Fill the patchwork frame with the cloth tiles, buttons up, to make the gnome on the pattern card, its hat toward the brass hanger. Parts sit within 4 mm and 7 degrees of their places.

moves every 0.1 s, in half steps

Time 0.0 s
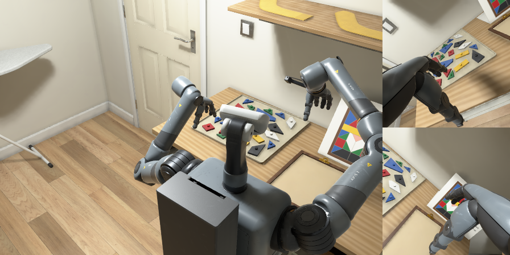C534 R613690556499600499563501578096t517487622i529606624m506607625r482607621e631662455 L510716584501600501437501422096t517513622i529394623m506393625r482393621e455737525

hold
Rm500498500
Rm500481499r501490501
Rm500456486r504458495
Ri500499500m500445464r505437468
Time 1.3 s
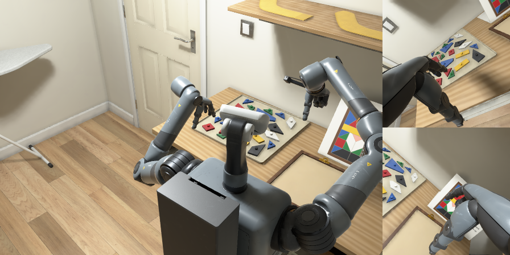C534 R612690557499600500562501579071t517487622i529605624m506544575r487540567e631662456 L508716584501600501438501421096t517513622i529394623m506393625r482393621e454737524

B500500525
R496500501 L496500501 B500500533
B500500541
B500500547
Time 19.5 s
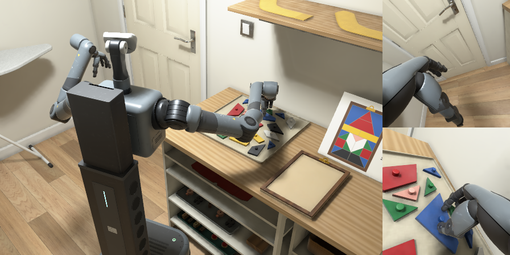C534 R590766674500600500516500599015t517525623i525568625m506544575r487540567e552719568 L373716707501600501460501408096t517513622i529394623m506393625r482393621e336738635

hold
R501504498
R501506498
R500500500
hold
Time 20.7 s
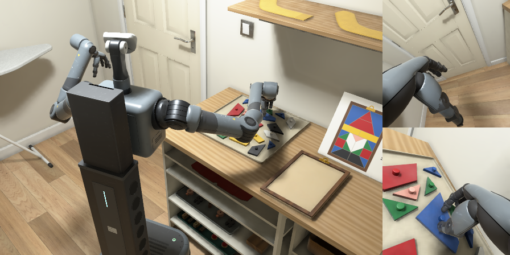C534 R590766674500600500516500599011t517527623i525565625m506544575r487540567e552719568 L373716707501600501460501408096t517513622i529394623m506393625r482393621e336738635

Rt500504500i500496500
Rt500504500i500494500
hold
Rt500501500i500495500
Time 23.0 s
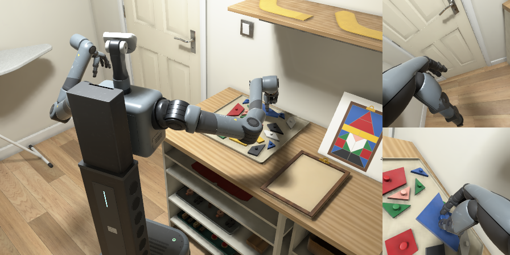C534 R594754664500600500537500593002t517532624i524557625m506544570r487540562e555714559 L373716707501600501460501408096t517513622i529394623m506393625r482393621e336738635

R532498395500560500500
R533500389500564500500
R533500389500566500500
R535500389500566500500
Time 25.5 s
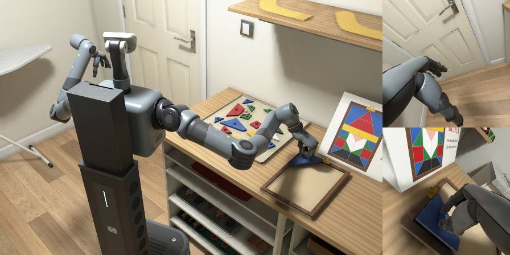C534 R622760574500600499582499443002t517532624i524557625m506544570r487540562e544711517 L373716707501600501460501408096t517513622i529394623m506393625r482393621e336738635

R501504496
R501506498
R500508500
R500510500
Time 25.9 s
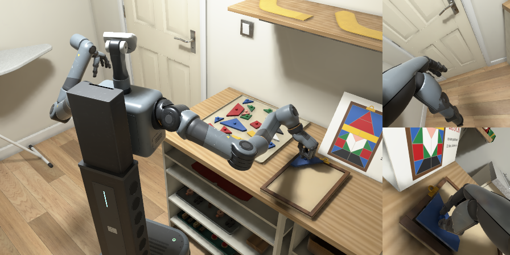C534 R622761573500600499582499443002t517532624i524557625m506544570r487540562e544711517 L373716707501600501460501408096t517513622i529394623m506393625r482393621e336738635

R500508500
R500508500
R499506504
R498504506
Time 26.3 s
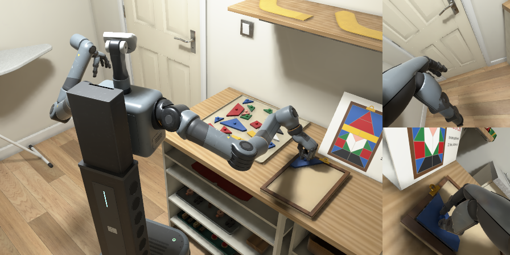C534 R622763573500600499582499443002t517532624i524557625m506544570r487540562e544712517 L373716707501600501460501408096t517513622i529394623m506393625r482393621e336738635

R499504504
R499504502
R499504502
hold
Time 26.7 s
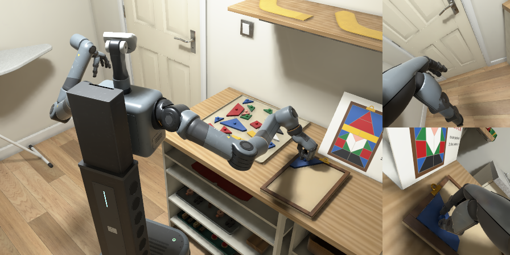C534 R622764574500600499582499443002t517532624i524557625m506544570r487540562e544712517 L373716707501600501460501408096t517513622i529394623m506393625r482393621e336738635

R500502500
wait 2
R500500500t501503499i500497499
Rt500501500i500499500
R500498500t500499500i500501500
Rt500498500i500502500
R500498500t500498500i500502500
R500496500t500497500i500503500
R500488500t500493500i501509500m500500502r500500501
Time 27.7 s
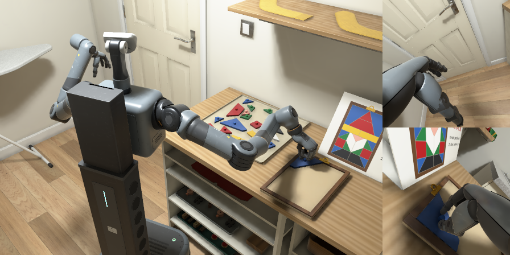C534 R622763574500600499582499443006t516529624i525560626m506544570r487540562e544712517 L373716707501600501460501408096t517513622i529394623m506393625r482393621e336738635

R498480501m500500503r500500503
R495470505501498498500t501497500m500500504
R488466513500494500500r500500503
R470474534500484500500t500501500m500500502e503484497
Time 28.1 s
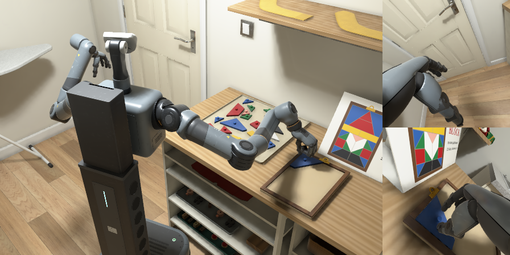C534 R621758575501600499583499444015t517524624i525568626m506544573r487540565e544711517 L373716707501600501460501408096t517513622i529394623m506393625r482393621e336738635

R450486555500474500500i500500499
R431496575500464500500
R419500588499456502500
R415500594499454502500e508492510
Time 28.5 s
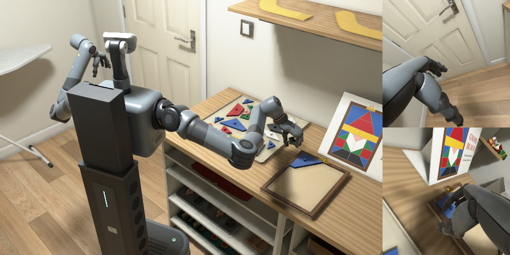C534 R606756591501600499595499467014t517525624i525568625m506544575r487540566e544710516 L373716707501600501460501408096t517513622i529394623m506393625r482393621e336738635

R415500594501454502500e512486516
R415500594501454502500e514488518
R415500596502454501500e519490532
R415500596500454500500e521486537
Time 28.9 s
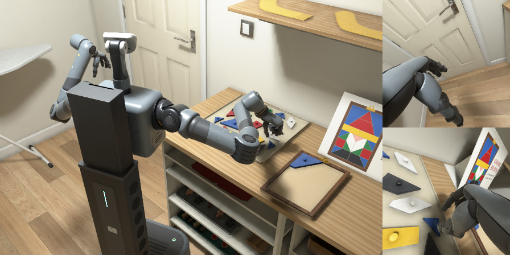C534 R588756612501600499600499501014t517525624i525568625m506544575r487540566e548707521 L373716707500600501460501408096t517513622i529394623m506393625r482393621e336738635

R415500596501454502500e522492543
R415500596501454502500e522500551
R415500596501452502500
R417502596501452502500
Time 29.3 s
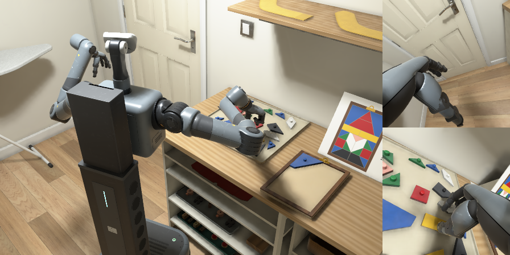C534 R569756632501600499593500536014t517525624i525568625m506544575r487540566e552707532 L373716707500600501460501408096t517513622i529394623m506393625r482393621e336738635

R417506594502454501500
R427516582502460501500
R441522567502468501500
R462522544502480501500
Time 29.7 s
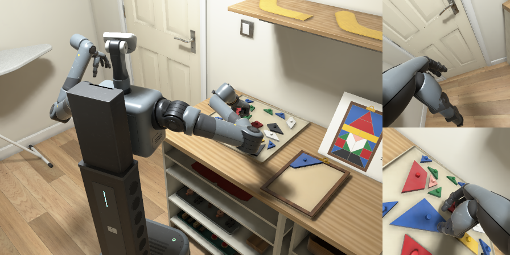C534 R553759650501600499579500561014t517525624i525568625m506544575r487540566e553716545 L373716707500600501460501408096t517513622i529394623m506393625r482393621e336738635

R479518524501488502500
R494510509
hold
hold
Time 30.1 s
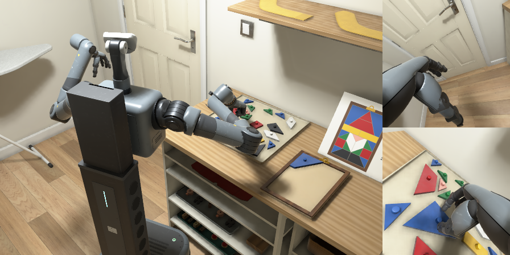C534 R550761653500600500575500566014t517525624i525568625m506544575r487540566e553718548 L373716707500600501460501408096t517513622i529394623m506393625r482393621e336738635

R502512501t500503500i500498500
R502522499t500505500i500496500
R501524498t500505500
R500518500t500505500i500496500
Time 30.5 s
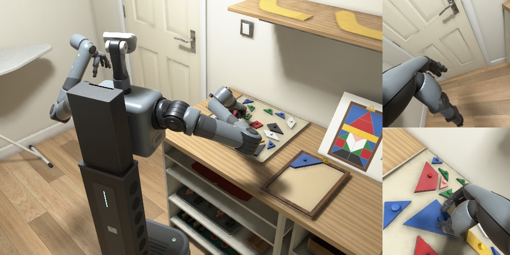C534 R551764653500600500576500566010t517528624i525565625m506544575r487540566e552719547 L373716707501600501460501408096t517513622i529394623m506393625r482393621e336738635

R500510500t500505500i500496500
Rt500505500i500496500
Rt500499500i499496500
Ri499496500
